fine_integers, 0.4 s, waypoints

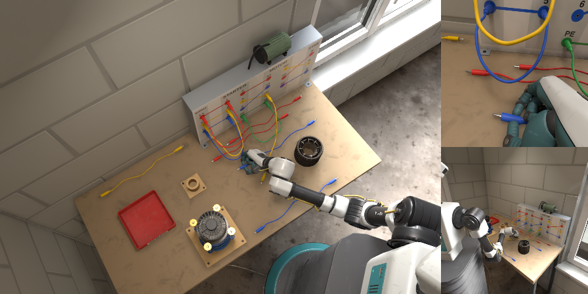R 535 -327 -3, 41 32 -85, 63 -78 1, 1, tips 18 34 106, 19 56 107, 6 44 73, -10 40 65, -21 39 59. Base. Camera 386 161 1418, 18 -35 -92, -94 -35 -5
53536,-32686,-334,-27045,-9547,-7623,95,1772,3374,10561,1892,5587,10666,603,4351,7328,-1010,4012,6483,-2146,3937,5855,0,0,0

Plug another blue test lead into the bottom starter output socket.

53948,-31796,858,-26871,-9299,-7665,0,1885,4513,10066,2056,4647,10152,602,4358,6916,-1006,4013,6076,-2102,3980,5482,3,1,2
